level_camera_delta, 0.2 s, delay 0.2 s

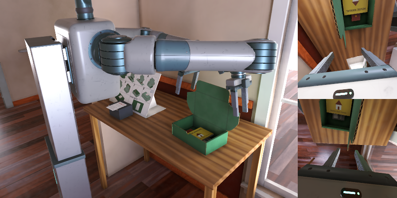R 410 520 983, 10 98 -18, 81 3 58, 60. L 192 514 1278, -15 98 15, -80 -3 -60, 114. Base. Camera 729, -2 41 91, 100 4 0

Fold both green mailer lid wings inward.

R475508533 L534511460500502499500 B500500500
